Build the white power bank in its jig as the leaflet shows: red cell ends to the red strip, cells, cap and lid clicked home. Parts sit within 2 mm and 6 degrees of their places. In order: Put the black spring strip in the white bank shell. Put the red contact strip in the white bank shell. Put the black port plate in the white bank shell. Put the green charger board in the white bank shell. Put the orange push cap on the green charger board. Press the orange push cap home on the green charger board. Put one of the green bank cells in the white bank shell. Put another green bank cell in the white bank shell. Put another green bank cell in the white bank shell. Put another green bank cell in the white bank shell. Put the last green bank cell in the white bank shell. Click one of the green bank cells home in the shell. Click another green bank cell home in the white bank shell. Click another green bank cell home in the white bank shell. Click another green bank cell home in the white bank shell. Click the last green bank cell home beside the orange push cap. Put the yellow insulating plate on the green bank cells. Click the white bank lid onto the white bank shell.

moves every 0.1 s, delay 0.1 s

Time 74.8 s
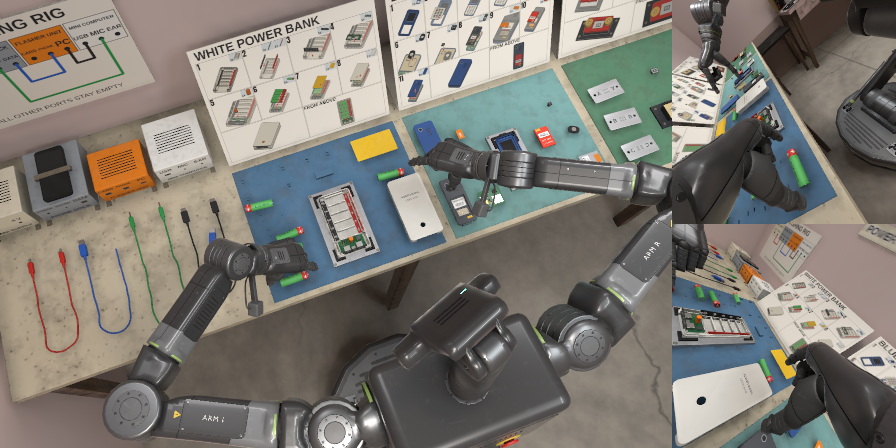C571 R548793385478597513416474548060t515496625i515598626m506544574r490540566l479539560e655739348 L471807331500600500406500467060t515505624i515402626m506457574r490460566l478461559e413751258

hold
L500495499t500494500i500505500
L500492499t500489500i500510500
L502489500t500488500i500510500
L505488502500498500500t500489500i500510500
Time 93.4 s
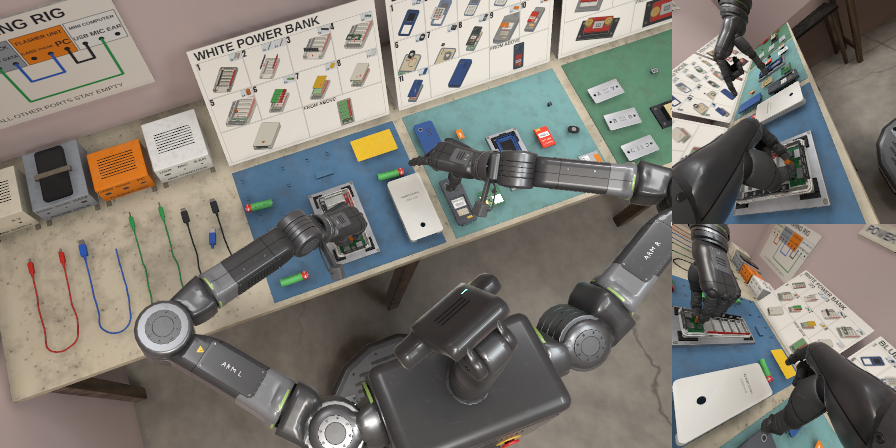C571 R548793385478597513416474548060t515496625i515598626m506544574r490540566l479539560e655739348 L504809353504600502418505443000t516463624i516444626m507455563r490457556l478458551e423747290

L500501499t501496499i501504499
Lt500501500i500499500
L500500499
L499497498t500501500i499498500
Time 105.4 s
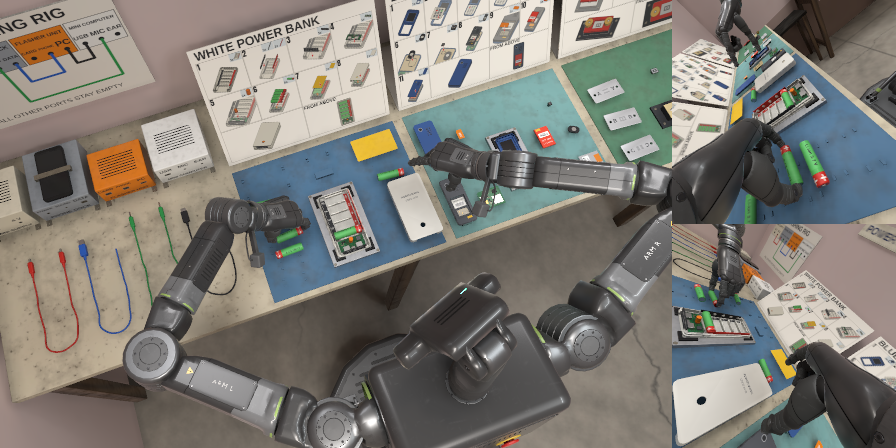C571 R548793385478597513416474548060t515496625i515598626m506544574r490540566l479539560e655739348 L468812357500600500408500460039t515491624i515417625m506456569r490460561l479461555e418753279

L503481500e501490502
L509477501m500500497r500499497l500499498
L517476502500501500500
L529481504499502500500
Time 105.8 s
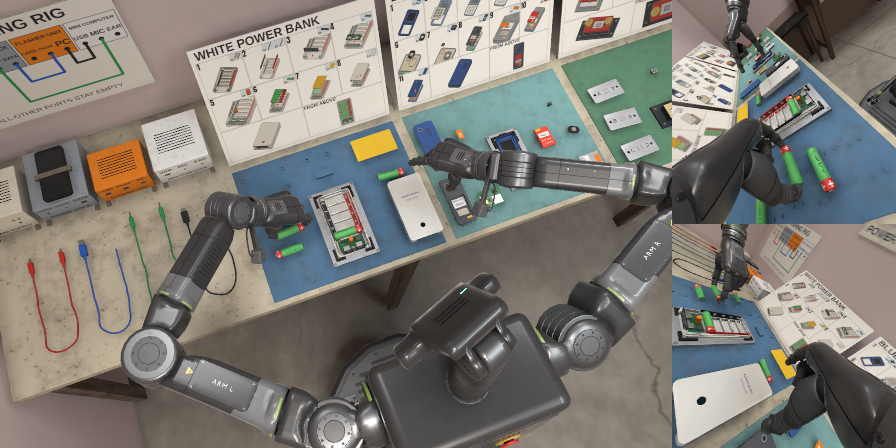C571 R548793385478597513416474548060t515496625i515598626m506544574r490540566l479539560e655739348 L473803358500600500408500461040t515491624i515417625m506456565r490460558l479460553e418749280

L540489506499502500500m500499498r499499499l500499498
L547496507500502500500e513493527
L549500507501503500500e515492528
L544503506m500500499r500499499l500499499
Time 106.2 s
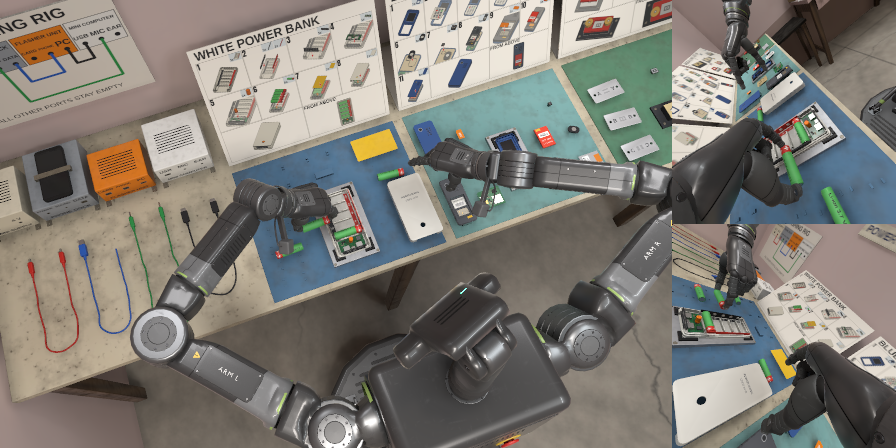C571 R548793385478597513416474548060t515496625i515598626m506544574r490540566l479539560e655739348 L489802361500600500407500464040t515491624i515417625m506455564r490459557l478459551e423747291

L536505505500502499500
L523505503
L512503501r500498499
L505501500501500500500
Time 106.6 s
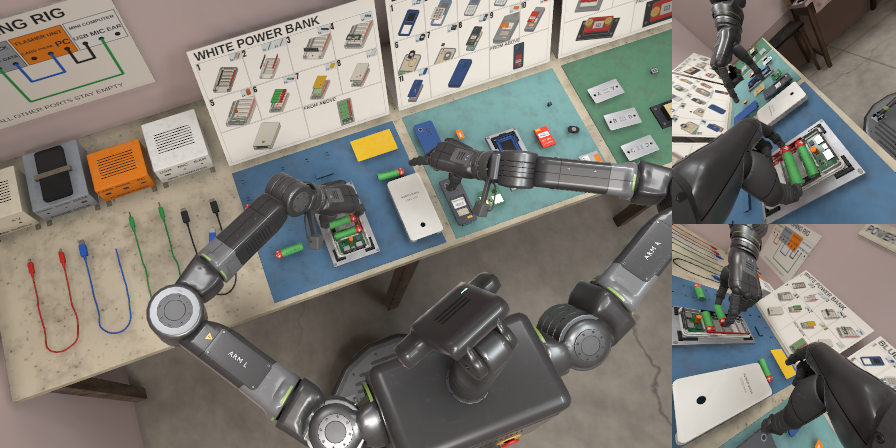C571 R549793385478597513416474548060t515496625i515598626m506544574r490540566l479539560e655739348 L500804363500600500406500465040t515491624i515417625m506455563r490458556l478458551e428747297

L501500499
hold
hold
L500500499
L500502499
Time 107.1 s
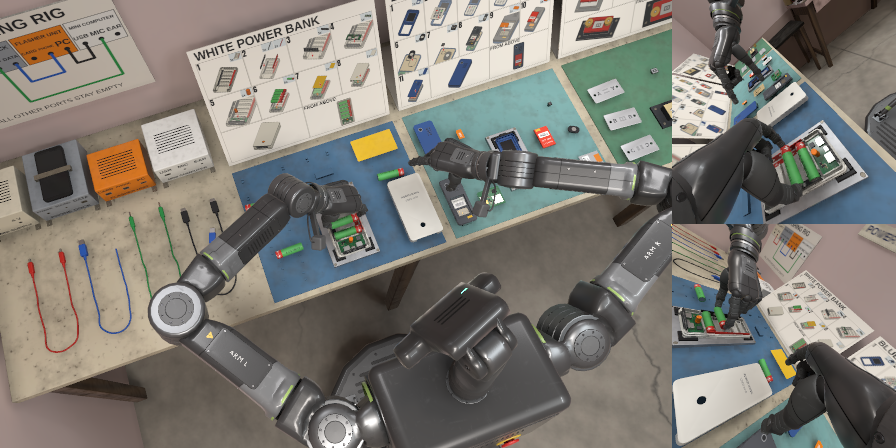C571 R548793385477597513416474548060t515496625i515598626m506544574r490540566l479539560e655739348 L500805363500600500406500465040t515491624i515417625m506455563r490457555l478458550e428747298

L500505499
L500507499500501499500
L500506499
L500503499
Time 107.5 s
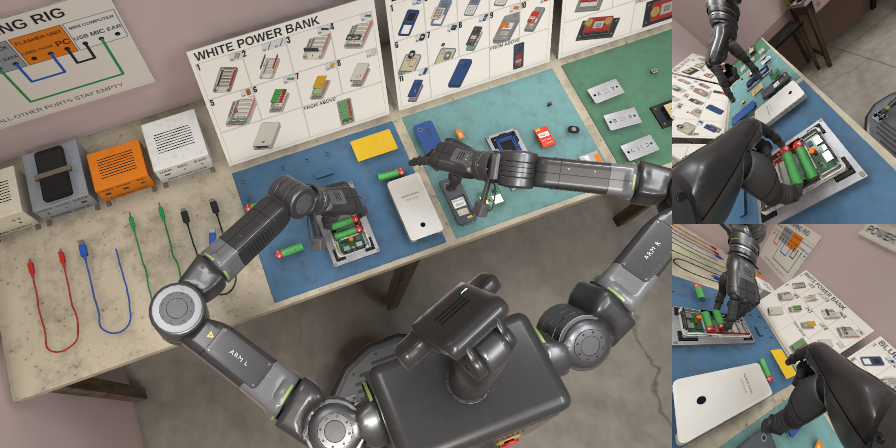C571 R548793385477597513416474548060t515496625i515598626m506544574r490540566l479539560e655739348 L500807363501600500406501466040t515491624i515417625m506455563r490457555l478458550e428749298

L499501499
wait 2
L500499499
hold
Lt500492500i500508500
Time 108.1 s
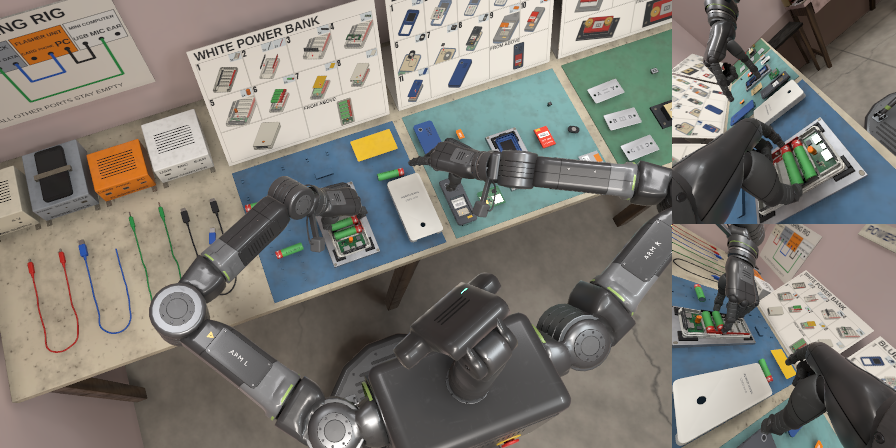C571 R548793385477597513416474548060t515496625i515598626m506544574r490540566l479539560e655739348 L500808363501600500406501466040t515491624i515417625m506455563r490457555l478458550e428749298

L500500499t500499500i500501500
Lt500501500i500499500
Lt500502500i500499500
L500497499t500502500i500498500
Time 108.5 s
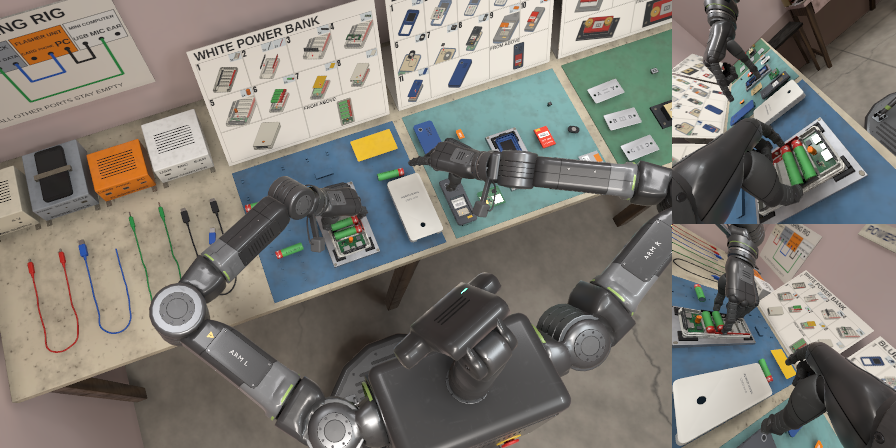C571 R548793385477597513416474548060t515496625i515598626m506544574r490540566l479539560e655739348 L500808363501600500406501466043t515493624i514415625m506455563r490457555l478458550e428749298

L500494499t500503500i500497500
L499490498t500508500i500490500m500501504r500502504l500501503
L496489497t500511500i500488500m500501507
L489491494t500508500m500502507r500502507l501502506e495492491
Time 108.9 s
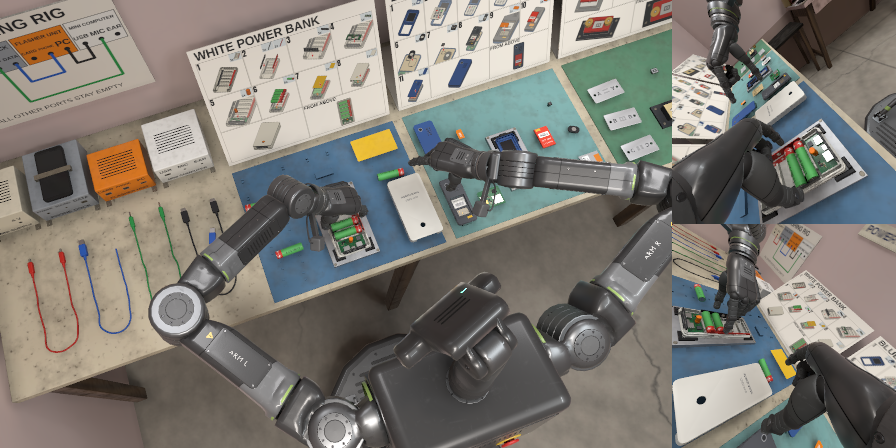C571 R548793385477597513416474548060t515496625i515598626m506544574r490540566l479539560e655739348 L500805363501600500406501466055t515501625i514406626m506456567r490458558l478459553e427748297

L480495490500500501500i501496500m500500506r500500504l501501503e491496485
L470497485500499501500m500500505r500500504l501502503e485500475
L460500479r500500502l501501503e481504466
L455500477r500500502
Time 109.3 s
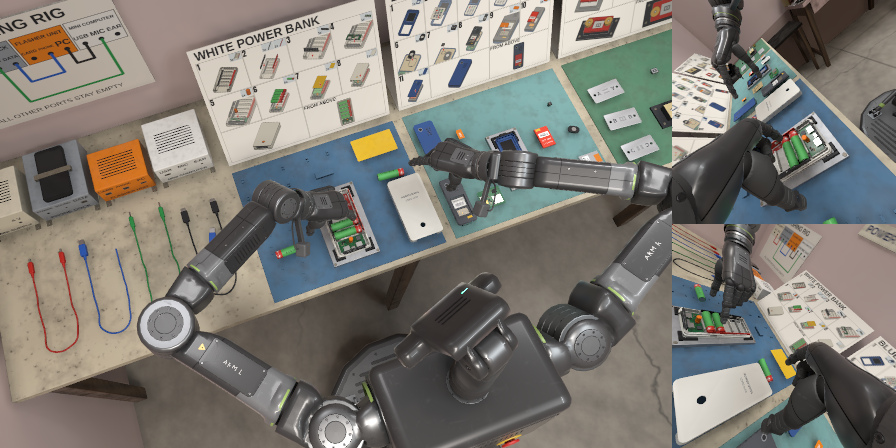C571 R549793385477597513416474548060t515496625i515598626m506544574r490540566l479539560e655739348 L488804357500600500406500465060t515505625i515402626m506457574r490459563l479461557e422748288

L454501477r500500502l500500502
L459503479
L467505483r500501501l500500501
L477506488r500501501
